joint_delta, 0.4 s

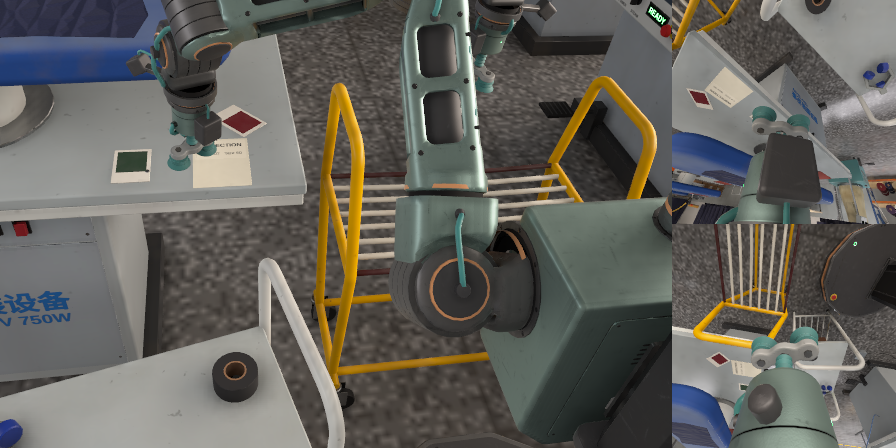R joints 145 -8 54 82 45 -56 75, 503 66 1014, 6 7 -100, -91 -40 -8, 40. L joints 136 -5 -77 111 -63 -32 -163, 402 521 959, 12 6 -99, -60 80 -3, 40. Torso joints 521. Camera -370 479 1551, 71 -17 -69, -16 -98 7

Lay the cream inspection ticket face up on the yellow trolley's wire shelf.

R530586510595494596513500 L428491591468564658615500
